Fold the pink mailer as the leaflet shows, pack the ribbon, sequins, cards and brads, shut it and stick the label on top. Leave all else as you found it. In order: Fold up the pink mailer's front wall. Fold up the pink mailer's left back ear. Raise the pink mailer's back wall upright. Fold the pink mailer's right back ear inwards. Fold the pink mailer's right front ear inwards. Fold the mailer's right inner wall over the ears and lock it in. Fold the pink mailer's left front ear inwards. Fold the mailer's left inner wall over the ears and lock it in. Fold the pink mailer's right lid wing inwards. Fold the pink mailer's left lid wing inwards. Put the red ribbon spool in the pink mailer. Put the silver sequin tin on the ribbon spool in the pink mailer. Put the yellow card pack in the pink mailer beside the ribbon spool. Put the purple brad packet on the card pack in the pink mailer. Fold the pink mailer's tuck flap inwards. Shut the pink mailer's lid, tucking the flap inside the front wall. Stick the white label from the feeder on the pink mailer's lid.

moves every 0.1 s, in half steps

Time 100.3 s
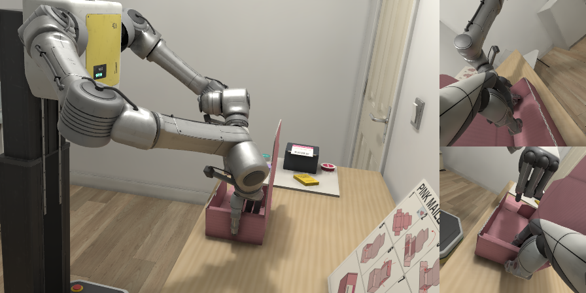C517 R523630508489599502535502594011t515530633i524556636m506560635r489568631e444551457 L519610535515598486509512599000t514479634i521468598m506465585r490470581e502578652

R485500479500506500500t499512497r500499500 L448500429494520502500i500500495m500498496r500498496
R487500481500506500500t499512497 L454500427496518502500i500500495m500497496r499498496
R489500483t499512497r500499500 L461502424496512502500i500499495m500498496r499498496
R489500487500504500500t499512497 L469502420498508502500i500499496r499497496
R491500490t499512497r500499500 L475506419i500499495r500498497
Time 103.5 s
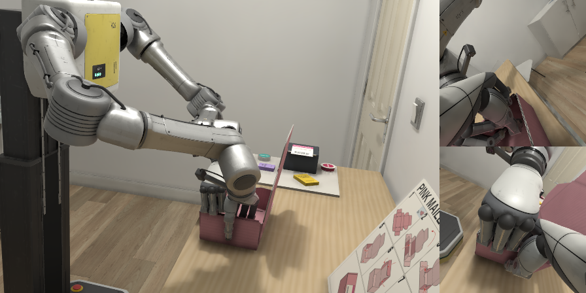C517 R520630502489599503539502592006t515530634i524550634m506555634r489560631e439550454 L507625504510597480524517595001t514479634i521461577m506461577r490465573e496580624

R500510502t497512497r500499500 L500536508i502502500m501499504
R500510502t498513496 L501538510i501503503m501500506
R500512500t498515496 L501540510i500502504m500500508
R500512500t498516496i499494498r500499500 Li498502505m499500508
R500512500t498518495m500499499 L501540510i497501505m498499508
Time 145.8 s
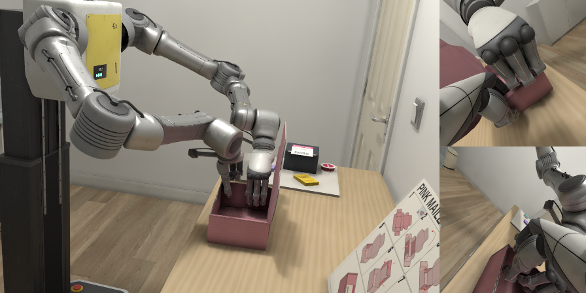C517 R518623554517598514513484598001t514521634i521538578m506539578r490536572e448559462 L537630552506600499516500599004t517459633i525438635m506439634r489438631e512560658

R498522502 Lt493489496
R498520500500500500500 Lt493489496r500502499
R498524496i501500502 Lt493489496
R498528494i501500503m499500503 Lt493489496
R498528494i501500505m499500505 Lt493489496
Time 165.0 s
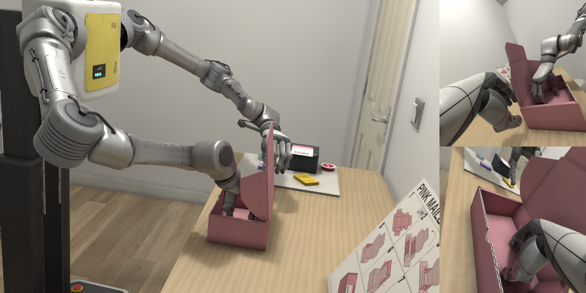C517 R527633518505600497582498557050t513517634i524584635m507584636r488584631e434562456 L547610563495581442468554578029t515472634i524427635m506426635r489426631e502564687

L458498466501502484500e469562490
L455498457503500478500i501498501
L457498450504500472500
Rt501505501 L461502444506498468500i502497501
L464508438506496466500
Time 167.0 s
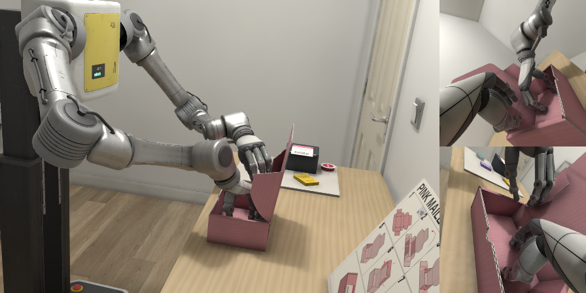C517 R527634518505600497582498557049t513518634i524584635m507584636r488584631e434562456 L536611544532580449489557581030t515472634i525426636m507426636r488422632e483597669

Rt500503501 L500494530497506522500r500501500
L506494530495506522500
L514496531495504522500r500502500
L522496533495502522500
L524496533497502522500
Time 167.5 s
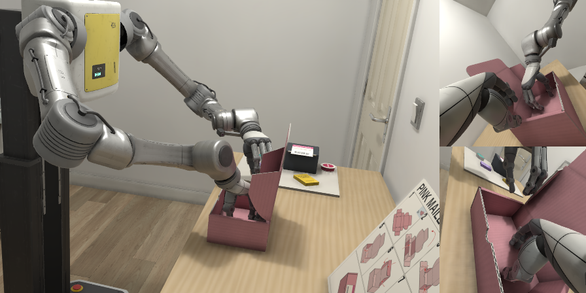C517 R527633518505600497582498557050t513518634i524584635m507584636r488584631e434562456 L538610552514582444481557580030t515472634i525426636m507426635r488424632e491586679

L528498532497504524500r500501499
L532500536496504528500
L532500532497500524500
Rt501504500 L519500519
L504500504500500504500
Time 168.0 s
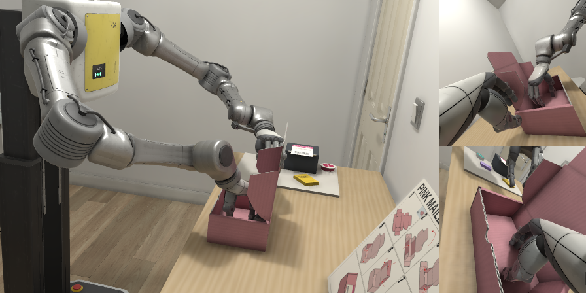C517 R527633519505600497582498557050t513517634i524584635m507584636r488584631e434562456 L544610560498581442472555578030t515472634i525426636m507426635r488426631e502566686

hold
hold
hold
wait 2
Lt499504501i500495501m500498500r500501500
Rt501505501 Lt497515502i501482503m500488502r500514493
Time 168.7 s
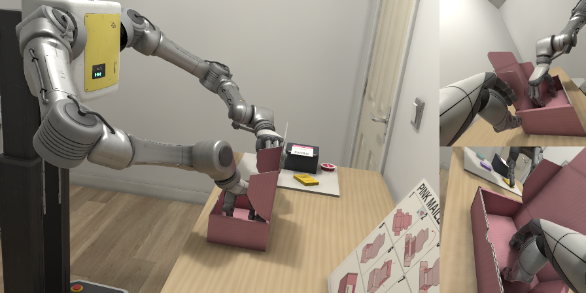C517 R527634518505600497582498557050t513518634i524584635m507584636r488584631e434562456 L544610560498581442471555578031t515473635i525425636m507426636r488426631e502565686

Lt495528501i501472501m500474502r500528474
Lt495531498i500473498m500469500r501529452
Lt497522497i500481497m500475498r501515456
Li500488497r501502475
Li501491497r501500491
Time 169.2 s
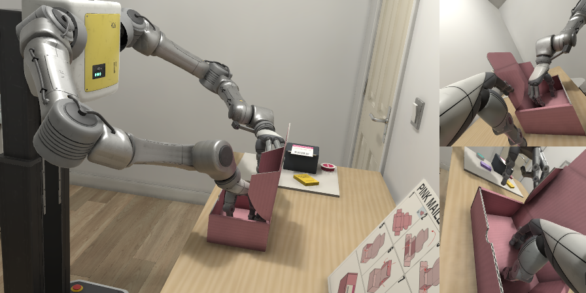C517 R527633518505600497582498557050t513518634i524584635m507584636r488584631e434562456 L544610560498581442471555578102t509509633i525392636m507391636r489458576e502565686

Li501492498m500495499r500499495
R496522496t500503501i500502501m500502500r500502500 L500498502t500497501i500496499m500499499r500499496
R498486496t500502501m500503500r500503500e493488490 L502490540502494502500t501493501i500502500m500504500
R496444496504498496500t500501500 L509484580502488504500t502490501i500507501m500508500
R486406499504494496500t500498500 L517486591504478508500t502490500i500510500m500510500
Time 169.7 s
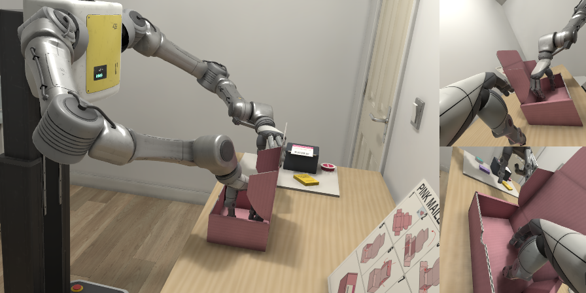C517 R527627517506600498581497558050t513519635i524586636m507586636r488587631e434559454 L546608570500582443466553577089t510501634i525395636m507396636r489457572e498566694

R468394502502492498500t500496499 L527488577507468510500t501496500i500509500m500504500
R449410489502490498500 L534494562507462512500t500498500i500502500m500504500
R440428470504484498500 L539498552507462512500t500498500i500503500m500503500
R440454439508476500500 L543500546509462511500t500492500i500503500m500504500r500500499
R445474417510472499500 L545502547509460511500t500501500i500498500m500501500
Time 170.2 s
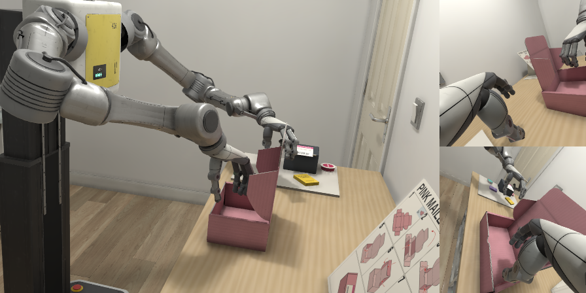C517 R514608510508600502572493569054t513516634i524586636m507587636r488587631e424539444 L557607586508586450437543565075t511493634i525402636m507402636r489457571e485579699

R450484405510476499500 L543500548509460511500t500501500i500500499
R456484402508484502500 L541500548509462510500
R466480408506502504500 L541500548509462510500i500502500r500500501
R477478413504520508500 L543500548509462511500
R483480419503532510500 L543500548509462511500
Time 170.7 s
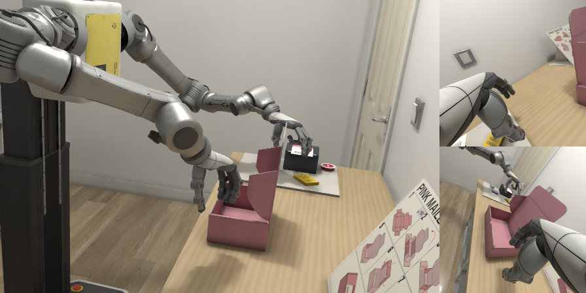C517 R505604486506599509572490568054t513516634i524586636m507587636r488587631e409522440 L568607599514591460415531542077t511496634i525402636m507402636r489457572e481587695

R486480427501534510500 L543498548509462511500
R488480431501534510500 L543500548509462511500
R490480434501532510500 L543500548509460511500
R493488458500522506500 L543500546509462511500
L545498547509462511500
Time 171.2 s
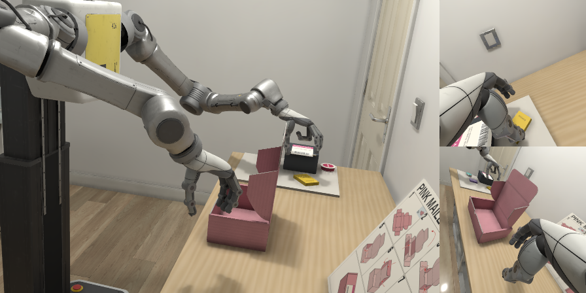C517 R503600471501600509588495548054t513516634i524586636m507587636r488587631e402515440 L580607612516595472403520512077t511496634i525402636m507402636r489457572e484588689

L545498545509462511500
R498498504 L543500546511462511500
L543498548511462511500
L543498548509462511500
L545498547509462511500
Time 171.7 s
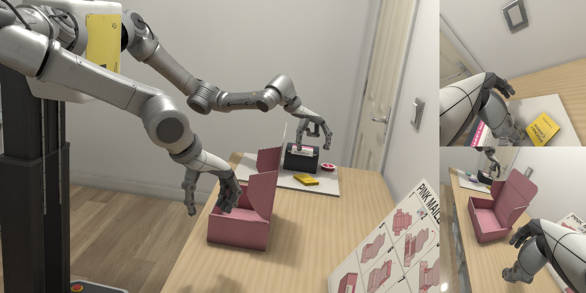C517 R503600471501600509588495548054t513516634i524586636m507587636r488587631e402515440 L592607625513598484403509479077t511496634i525402636m507402636r489457572e491585681

L545500547509462511500
L545500547511462511500
L547500549511462511500e543460455
L551504551509462511500e545454451
L553508555509462511500e545450445
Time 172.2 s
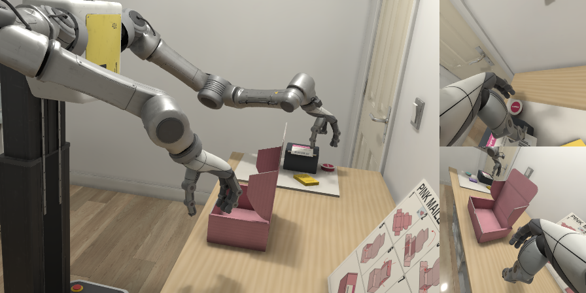C517 R503600471501600509587495548054t513516634i524586636m507587636r488587631e402515440 L604608638505600494415502448077t511496634i525402636m507402636r489457572e501576671

L558514561509462511500
L558516563509464510500
L536512540506478506500
L511502517
hold
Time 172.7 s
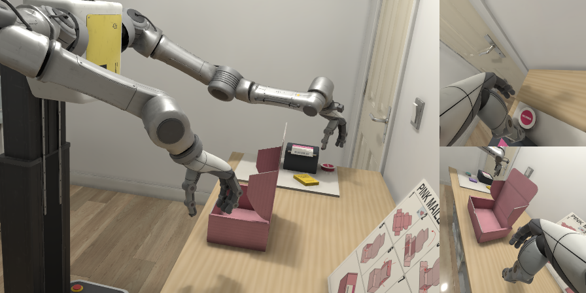C517 R503600471501600509587495548054t513516634i524586636m507587636r488587631e401515440 L614611648500600500427500432077t511496634i525402636m507402636r489457572e509565659

hold
hold
hold
R498498502 L498500500
L496500502
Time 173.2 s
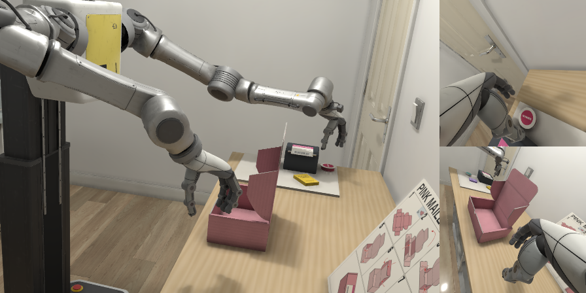C517 R503600471501600509587495548054t513516634i524586636m507587636r488587631e401515440 L614611648500600500427500432077t511496634i525402636m507402636r489457572e509565659

hold
hold
hold
hold
L498532504t500499500i500501500m500501500
L496564508500502500500t500496500i500502500m500503500r500500499
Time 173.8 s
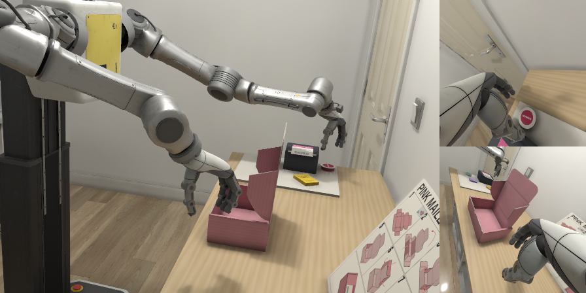C517 R503600471501600509587495548054t513516634i524586636m507587636r488587631e401515440 L614611648500600500427500432077t511496634i525403636m507402636r489457572e509566659

L496580508t500501500i501500500m500501500
L496576506t500499500i500501500m500501500
L496562502t500501500i500499500m500499500
L496544502
L496520502
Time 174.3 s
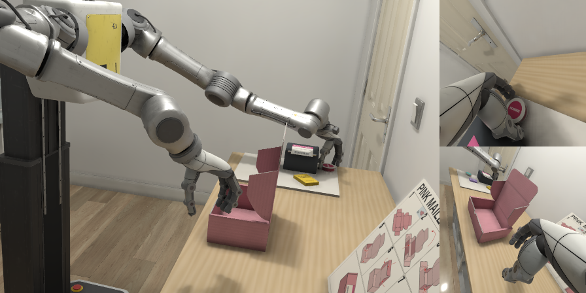C517 R503600471501600509587495548054t513516634i524586636m507587636r488587631e401515440 L614631649500600500426500433075t511495634i526403636m507403636r489457571e508569652

hold
hold
hold
hold
hold
L494496502
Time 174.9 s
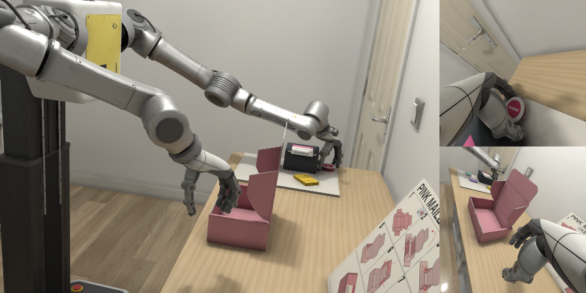C517 R503600471501600509587495548054t513516634i524586636m507587636r488587631e401515440 L614632649500600500426500433075t511495634i526403636m507403636r489457571e508570652

hold
hold
hold
Lt500499500i500502500m500503500
Lt501496500i500506500m500507500
Lt501493500i500509500m500510500
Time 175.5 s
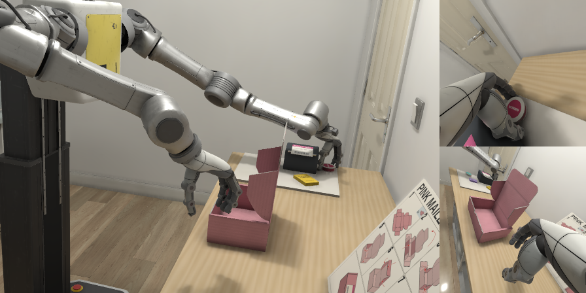C517 R503600471501600509587495548054t513516634i524586636m507587636r488587631e401515440 L614632649500600500426500433068t512492634i526407636m507408636r489457571e507570652

Lt502491500i500510500m500511500
Lt501491500i500510500m500510500
Lt501491500i500510500m500510500
Lt500501500m500501500
Lt500497499i500500499m500501499
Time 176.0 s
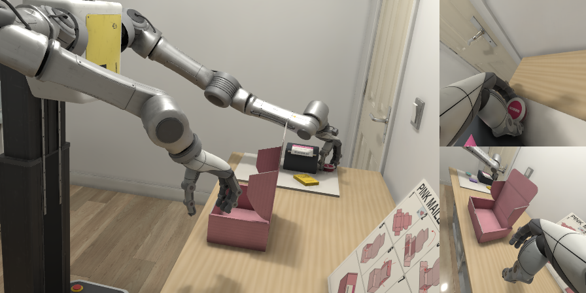C517 R503600471501600509587495548054t513516634i524586636m507587636r488587631e401515440 L614632650500600500426500433052t512487635i526419636m507418636r489457571e507570652

Lt500491498i499501499m500503498r500499498
Lt501487498i499502499m500505498r500500497
Lt500490499i499504500r500500497
Lt500489499i500507499m500508499r500500497
Lt500489499r500500497
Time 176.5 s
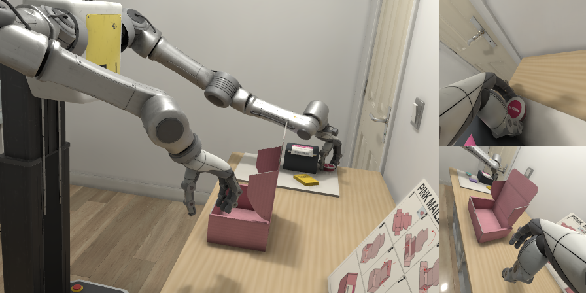C517 R503600471501600509587495548054t513516634i524586636m507587636r488587631e401515440 L614632649500600500426500433049t513484634i526418635m507419635r489456567e507570652

Lt500488499r500500497
Lt501488499r500499497
L496472502t501487499r500499497
L496428502t501487499r500499497
L490396499500504500500t501488499r500499498e505484544
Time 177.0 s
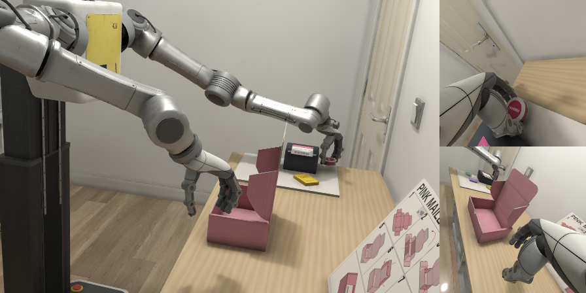C517 R503600471501600509587495548054t513516634i524586636m507587636r488587631e401515440 L614622649500600500426500433049t513484634i526419635m507419636r489455562e507569656

L479390491500506500500t501488499e503484546
L460412472500512500500t501488499r500499499
L435446450500520502500t501487498r500499499
L416478437500528502500t501487498
L410494431498530502500t501488499
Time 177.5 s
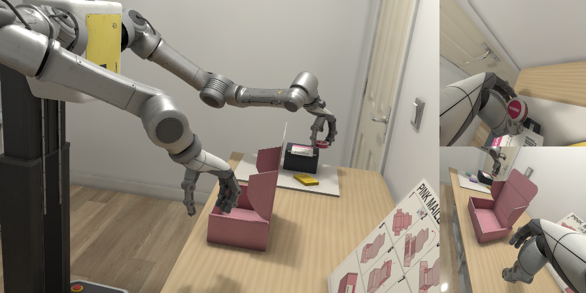C517 R502600471501600509587495548054t513516634i524586636m507587636r488587631e401515440 L602607640501600501417501444049t513484634i526419635m507419636r489454560e503574668

L408500429498530502500t501488499
L408502429500530502500t501488499e467538516
L405502428500532502500t501487499i499505500e471532514
L407502427498532502500t501487499
L407502427498530504500t501487498
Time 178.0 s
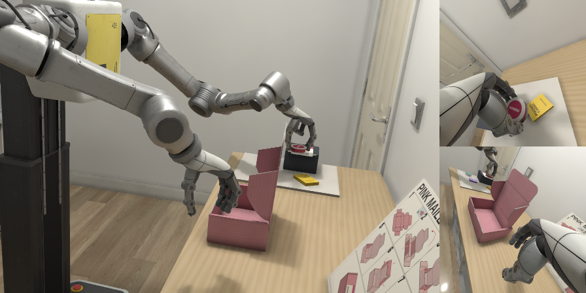C517 R503600471501600509587495548054t513516634i524586636m507587636r488587631e401515440 L576607620501600500404501471049t513484634i526419636m507419636r489454560e493585674

L407502427500530504500t501488498
L407502427500532502500t501488499
L408500429498530502500t501488499e482522493
L408502429498530502500t501488499e485520489
L407502427500532502500t501488499e487518483
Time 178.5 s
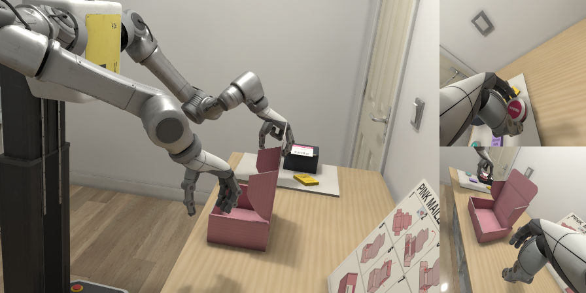C517 R502600471501600509587495548054t513516634i524586636m507587636r488587631e401515440 L552608601501600500400501497049t513484634i526419636m507419636r489454560e487592672

L407502427500532502500t501488499e487518479
L407502427500530502500t501488499e488518475
L407502427498530502500t501488499e490518471
L408500429498530502500t501488499
L411500425500530502500t501488499
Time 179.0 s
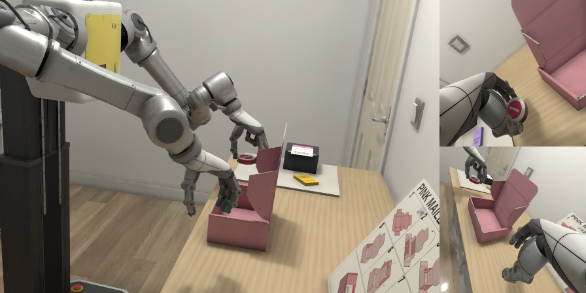C517 R503600471501600509587495548054t513516634i524586636m507587636r488587631e401515440 L529608582501600500403501524049t513484634i526419636m507419636r489454560e484597666

L419500417500528502500t501488499
L432500408498524502500t501488498
L448498399498520502500t501488498e510496425
L466498394500518500500t501488499
L483498391500518500500t501488499e523476416
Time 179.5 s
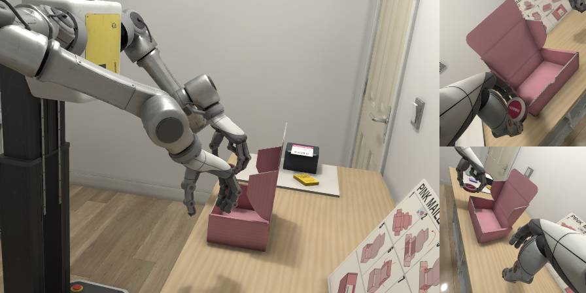C517 R503600471501600509587495548054t513516634i524586636m507587636r488587631e402515440 L515608556501600501410500543049t513484634i526419636m507419636r489454560e485597648

L497500388498520500500e544452429
L507498389498520500500e562426438
L518502393498518500500e550432435
L526508394496514500500e524452424
L532524400496510500500
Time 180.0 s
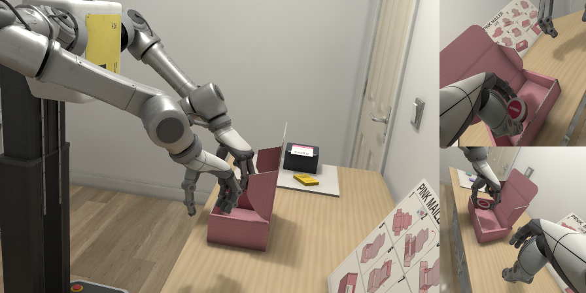C517 R503600471501600509587495548054t513516634i524586636m507587636r488587631e402515440 L519610527500600501417499556049t513484634i526419636m507419636r489454560e495583629

L537542412
L532570438
L522592469
L512588493
L504556504
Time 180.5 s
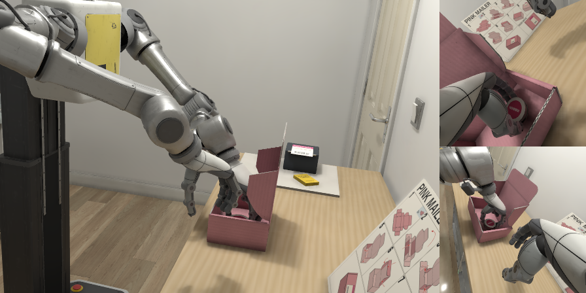C517 R503600471501600509587495548054t513516634i524586636m507587636r488587631e401515440 L525628515500600501418499557049t513484634i526419636m507419636r489454560e490584617

L500528506
L498518504
L498514502e500498498
hold
hold
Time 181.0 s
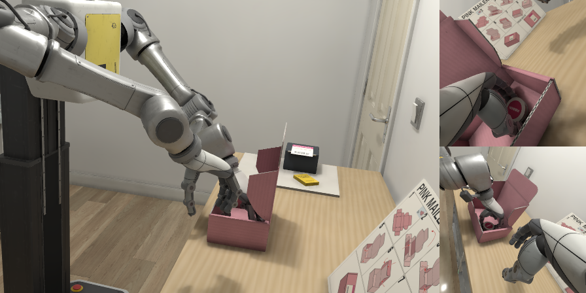C517 R503600471501600509587495548054t513516634i524586636m507587636r488587631e402515440 L525633515500600500418500557049t513485634i526419636m507419636r489454560e489585618

L500498504500502500500
hold
L500498502500500500500
Lt500494499i500503499m500503499
Lt500499500i500500501m500501500
Lt500501500i500499500m500499500
Li500499500
Li500499500m500499500
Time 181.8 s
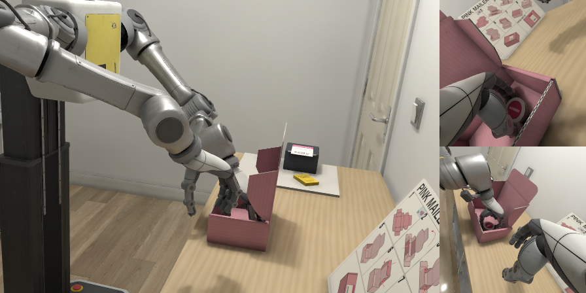C517 R503600471501600509587495548054t513516634i524586636m507587636r488587631e402515440 L525633515500600500418500557052t513487634i526418636m507418636r489454560e489585618

Lt500501500i500498500m500498500
Lt499505500i500495500m500495500r500500501
Lt499507500i500491500m500491500r500502505
Lt499504500r500501506
Lt500499500r500501506
Lr500501506
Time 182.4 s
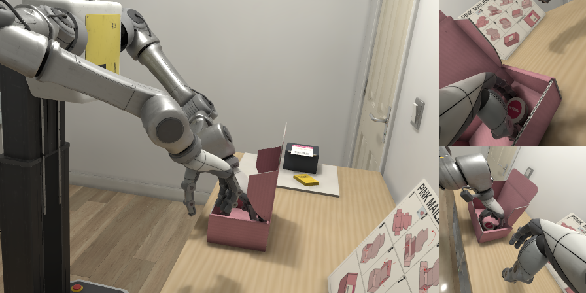C517 R503600471501600509587495548054t513516634i524586636m507587636r488587631e402515440 L525633515500600500418500557067t512492634i526408636m507408636r489455566e489585618

hold
hold
hold
Lr500500501
L500498504
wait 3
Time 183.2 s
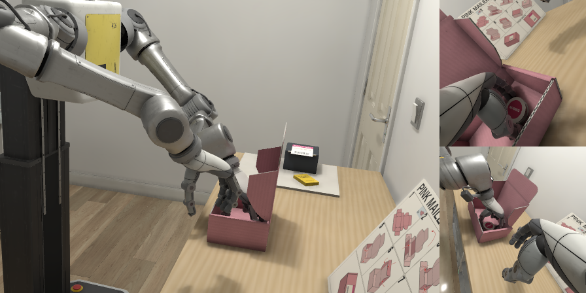C517 R503600471501600509587495548054t513516634i524586636m507587636r488587631e402515440 L525633515500600500418500557066t512490634i526408636m507408636r489456571e489585618

L496452504t500503500i500497500m500497500
L492408508
L485392523
L474406542e526482527
L466430570500498500500e521498549
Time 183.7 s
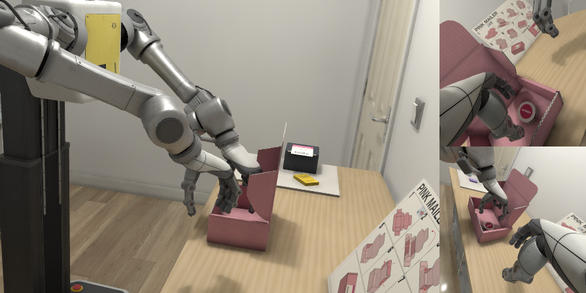C517 R503600471501600509587495548054t513516634i524586636m507587636r488587631e402515440 L523615519501600500418501557071t512493634i526405636m507405636r489456571e494582622

L463454590500494502500
L468476606502488502500
L475488612502484502500
L481496613502482502500e491526581
L489498613502482502500
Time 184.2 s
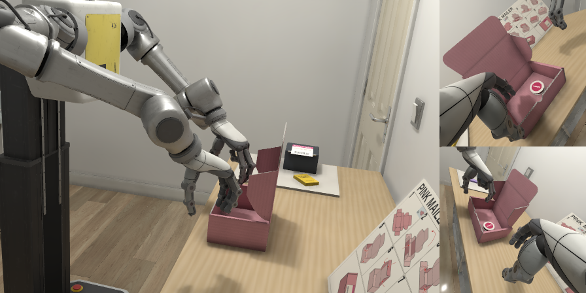C517 R503600471501600509587495548054t513516634i524586636m507587636r488587631e402515440 L516608542500600499413501550071t512493634i526405636m507405636r489456571e494588642

L501500614502482500500
L513500613502484500500
L525500611502486502500e491502589
L533498610502488502500e494494593
L537498610502490500500e490488595
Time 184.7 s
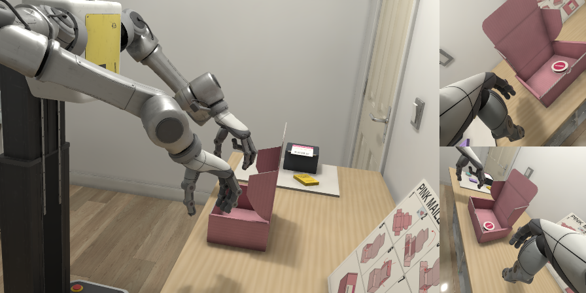C517 R503600471501600509587495548054t513516634i524586636m507587636r488587631e402515440 L520608573500600500407500536071t512493634i526405636m507405636r489456571e490591666

L537498608502494500500e486484597
L536500606500496500500e482480597
L539500608500496500500e478476596
L539498608500496500500e474472594
L538498606500496500500e471468590
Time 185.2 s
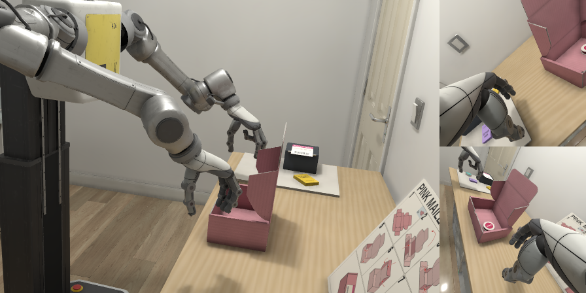C517 R503600471501600509587495548054t513516634i524586636m507587636r488587631e401515440 L529608598500600500405500532071t512493634i526405636m507405636r489456571e485586692

L538498606500496500500
L538498606
L538498606500496500500
L538500606
L539500608
